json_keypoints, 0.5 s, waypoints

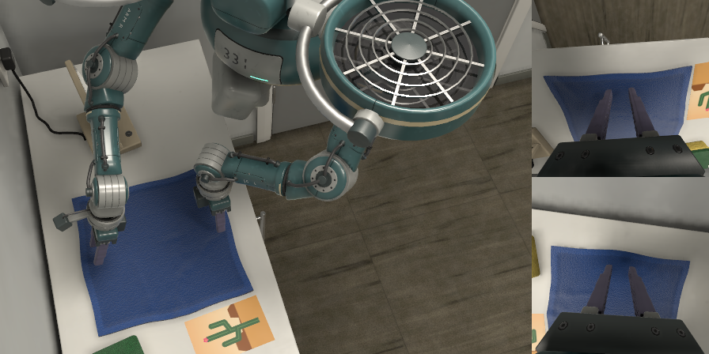R 415 -192 57, 20 -19 -96, -69 -73 0, 30. L 231 -15 56, 0 0 -100, 69 73 0, 30. Camera 805 382 1439, -45 -22 -87, -48 88 2
{"right": {"points": [391.0, -169.4, 172.5, 432.2, -174.1, 57.1, 397.6, -210.8, 57.3]}, "left": {"points": [231.4, -15.3, 176.3, 248.7, 3.0, 56.4, 214.2, -33.6, 56.3]}}

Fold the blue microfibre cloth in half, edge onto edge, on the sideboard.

{"right": {"points": [388.8, -169.0, 129.1, 430.2, -173.6, 13.8, 395.6, -210.4, 13.9]}, "left": {"points": [230.9, -15.1, 133.2, 247.5, 2.9, 13.0, 213.0, -33.7, 13.3]}}
